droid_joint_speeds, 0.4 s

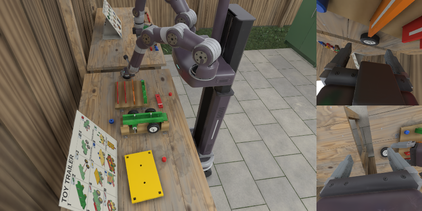R joints 41 38 3 122 0 17 -42, 318 -416 982, 0 0 -100, 0 100 0, 94. L joints -45 77 18 62 -51 -29 -155, 417 -284 824, 18 -70 -70, 97 26 -1, 94. Torso joints 807. Base. Camera 418 981 1693, -13 -71 -69, -99 15 3

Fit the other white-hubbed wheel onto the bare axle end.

[0.00, 0.00, 0.00, 0.00, 0.00, 0.00, 0.00, 0.00, -0.02, 0.10, -0.06, -0.10, -0.05, 0.05, 0.07, 0.00, 0.000, 0.000, 0.000, 0.000]
